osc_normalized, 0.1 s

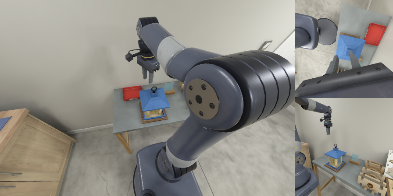R 423 49 420, 0 0 -100, 88 47 0, 35. Base. Head -12 50. Camera 16 138 756, 63 -13 -77, -21 -98 0

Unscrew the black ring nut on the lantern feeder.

[0.080, -0.086, -0.075, -0.007, -0.003, -0.178, 0.36, 0.000, 0.000, 0.000, 0.000, 0.000]
